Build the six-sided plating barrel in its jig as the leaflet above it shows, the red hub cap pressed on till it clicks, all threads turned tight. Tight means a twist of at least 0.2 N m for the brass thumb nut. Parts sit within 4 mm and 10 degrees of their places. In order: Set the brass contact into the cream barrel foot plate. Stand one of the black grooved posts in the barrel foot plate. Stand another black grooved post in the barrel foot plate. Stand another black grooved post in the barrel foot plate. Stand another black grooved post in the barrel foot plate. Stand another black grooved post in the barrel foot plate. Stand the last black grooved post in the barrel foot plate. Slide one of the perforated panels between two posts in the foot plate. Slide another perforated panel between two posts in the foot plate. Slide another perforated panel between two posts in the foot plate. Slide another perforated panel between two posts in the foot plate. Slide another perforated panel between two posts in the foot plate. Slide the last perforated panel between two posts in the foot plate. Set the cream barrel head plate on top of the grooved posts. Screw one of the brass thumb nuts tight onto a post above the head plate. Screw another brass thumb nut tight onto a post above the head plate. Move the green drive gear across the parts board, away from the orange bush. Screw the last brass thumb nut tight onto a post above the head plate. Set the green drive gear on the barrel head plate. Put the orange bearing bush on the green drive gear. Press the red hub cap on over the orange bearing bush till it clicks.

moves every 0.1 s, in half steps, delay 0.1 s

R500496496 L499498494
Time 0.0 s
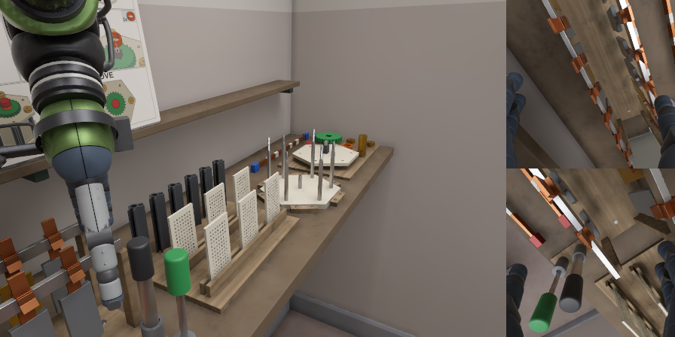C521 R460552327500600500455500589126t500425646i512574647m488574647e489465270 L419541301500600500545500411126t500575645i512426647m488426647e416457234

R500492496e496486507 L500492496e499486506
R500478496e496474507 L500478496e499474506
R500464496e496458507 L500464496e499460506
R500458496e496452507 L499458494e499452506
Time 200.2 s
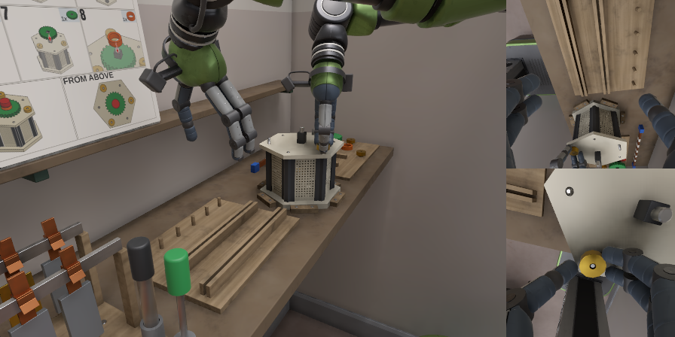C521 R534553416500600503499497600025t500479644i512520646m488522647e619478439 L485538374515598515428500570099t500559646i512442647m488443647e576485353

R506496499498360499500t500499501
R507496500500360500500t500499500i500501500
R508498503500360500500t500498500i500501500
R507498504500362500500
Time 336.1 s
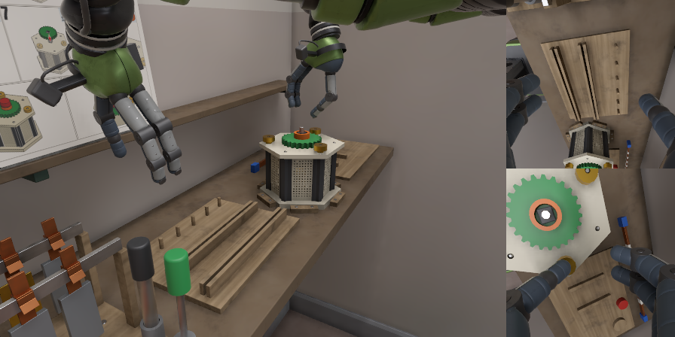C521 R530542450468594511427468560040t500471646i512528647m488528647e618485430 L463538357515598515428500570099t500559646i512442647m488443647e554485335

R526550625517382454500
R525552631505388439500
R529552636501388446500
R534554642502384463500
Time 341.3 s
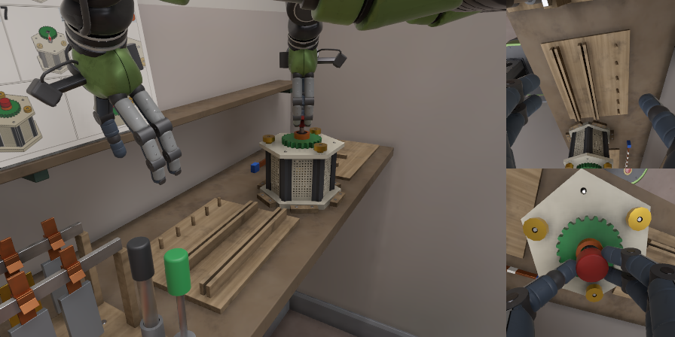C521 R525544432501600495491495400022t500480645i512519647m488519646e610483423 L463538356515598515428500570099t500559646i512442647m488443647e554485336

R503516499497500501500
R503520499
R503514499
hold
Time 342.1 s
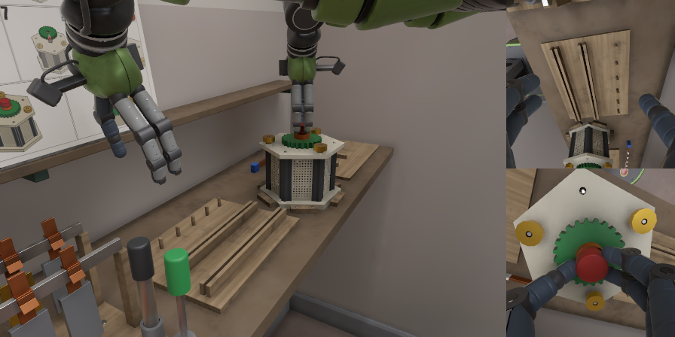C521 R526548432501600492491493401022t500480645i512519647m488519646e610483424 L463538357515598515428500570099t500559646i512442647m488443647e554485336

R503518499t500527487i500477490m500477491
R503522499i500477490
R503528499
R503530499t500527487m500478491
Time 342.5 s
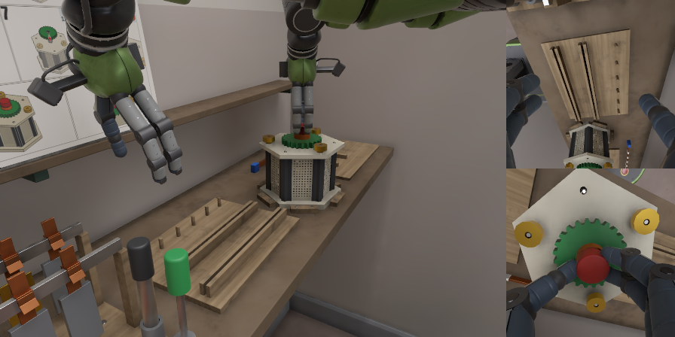C521 R526549432501600493491493401019t500482644i512518646m488518646e609483424 L463537357515598515428500570099t500559646i512442647m488443647e554485336

R503530499
R503528499
hold
hold
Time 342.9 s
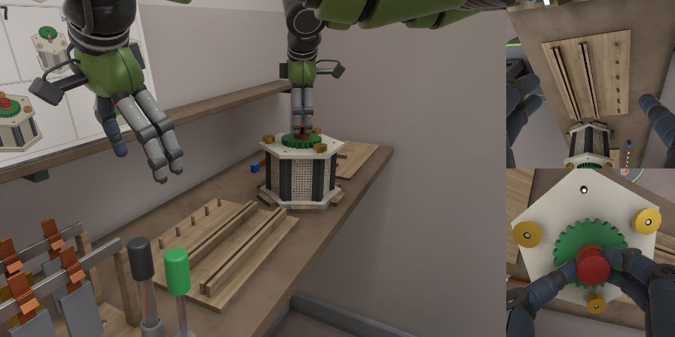C521 R526549432501600493491493401019t500482643i512519645m488518645e609483424 L463537357515598515428500570099t500559646i512442647m488443647e554485336

R503516499
R504508498
R504500498
R504494498501500498500
R503494499
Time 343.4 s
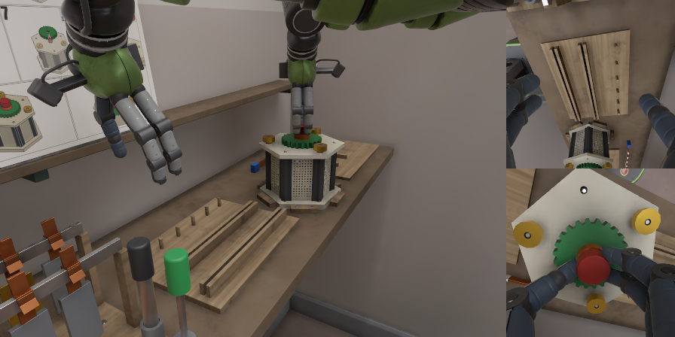C521 R526549432502600492491493401019t500482643i512519646m488518646e609483424 L463538357515598515428500570099t500559646i512442647m488443647e554485336

hold
hold
hold
hold
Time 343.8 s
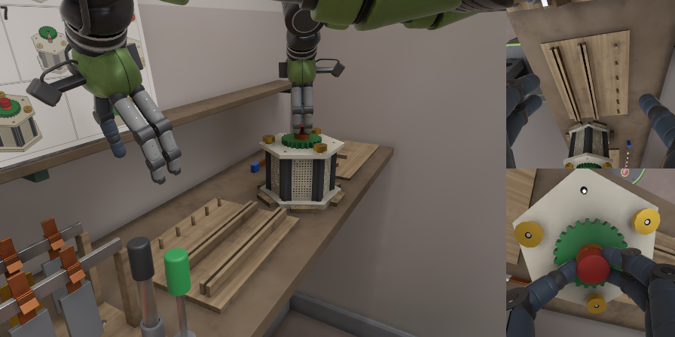C521 R526549432502600493491493401019t500482644i512518646m488518646e609483424 L463538357515598515428500570099t500559646i512442647m488443647e554485335

Rt500521491i500483494m500483494
Rt500507497i500494498m500494498
Rt500499500i500501500m500501500
R503496499t500498500i500502500m500502500
R503496499t500497500i500503500m500503500
R503490499t500497500i500504500m500504500
R503470499t500486501i500514500m500514500
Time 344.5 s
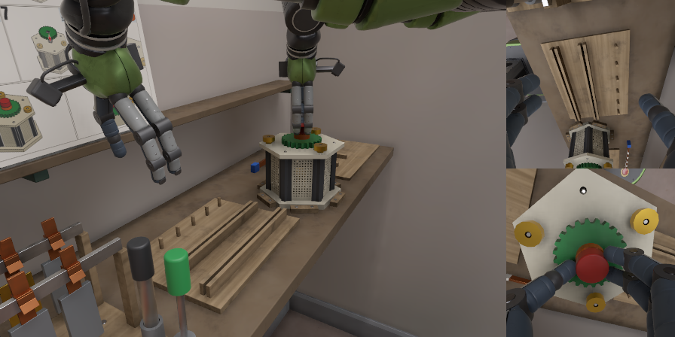C521 R525548432502600493491493401027t500477644i512522646m488522646e609483423 L463538357515598515428500570099t500559646i512442647m488443647e554485335

R506444499t500483501i500516500m500517500
R517418492501502503500t500487501m500513500
R532400482
R558398468500498504500
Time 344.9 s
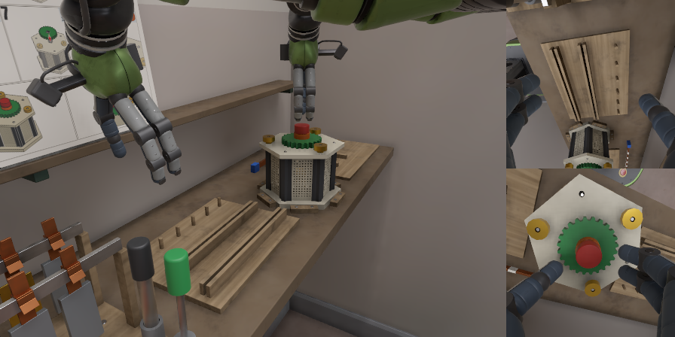C521 R527536431500600493491493401058t500462645i512537646m488537646e612484423 L463538357515598515428500570099t500559646i512442647m488443647e554485335

R574406457500496504500t500499500
R574430457501494503500
R559452466501496503500
R535474482500496500500
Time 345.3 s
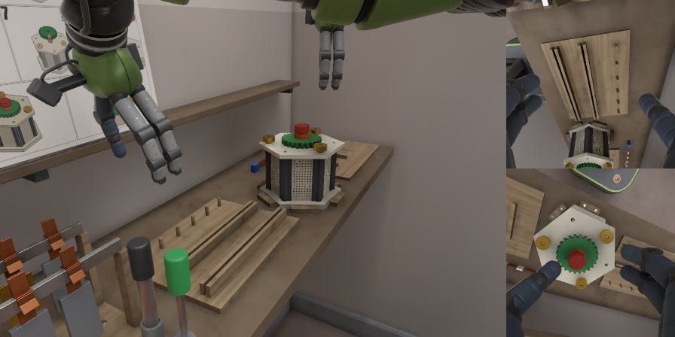C521 R538523424498600493493493400059t500461645i512538646m488537646e620485423 L463538357515598515428500570099t500559646i512442647m488443647e554485335

hold
hold
hold
hold
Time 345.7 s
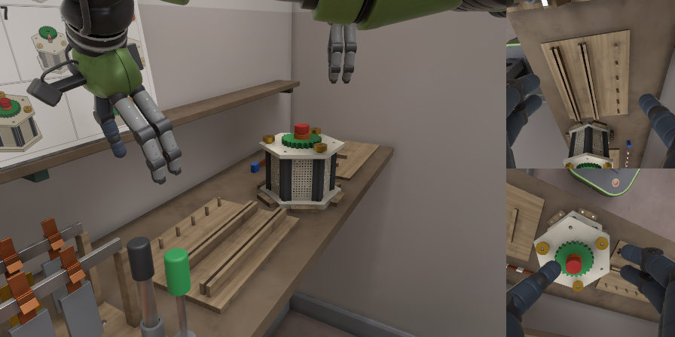C521 R540521423498600493495493400059t500461645i512538646m488537646e623486423 L463538357515598515428500570099t500559646i512442647m488443647e554485336

hold
hold
hold
hold
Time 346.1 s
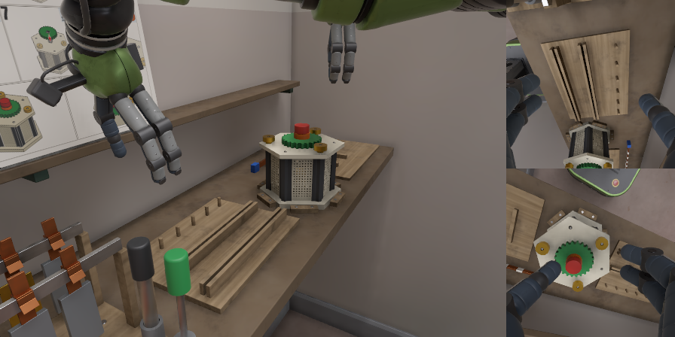C521 R540521423498600493494493400059t500461645i512538646m488537646e623485423 L463538357515598515428500570099t500559646i512442647m488443647e554485336

hold
hold
hold
hold
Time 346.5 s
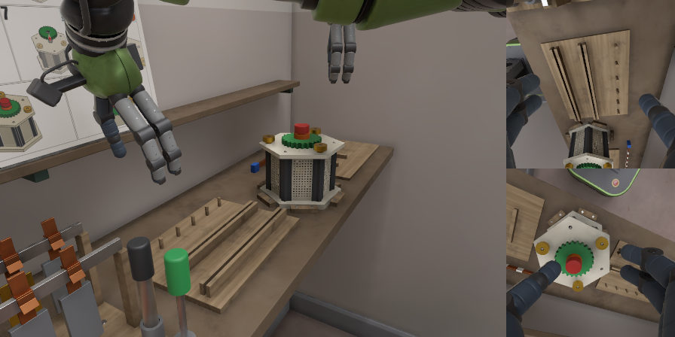C521 R540521423498600493494493400059t500461645i512538646m488537646e623485423 L463538357515598515428500570099t500559646i512442647m488443647e554485336

hold
hold
hold
hold
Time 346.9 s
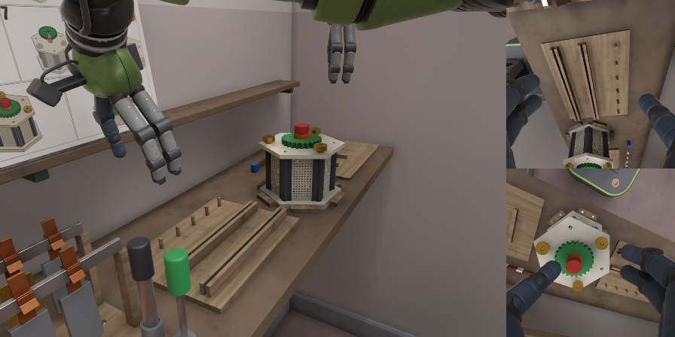C521 R540521423498600493494493400059t500461645i512538646m488537646e623485423 L463538357515598515428500570099t500559646i512442647m488443647e554485336

done
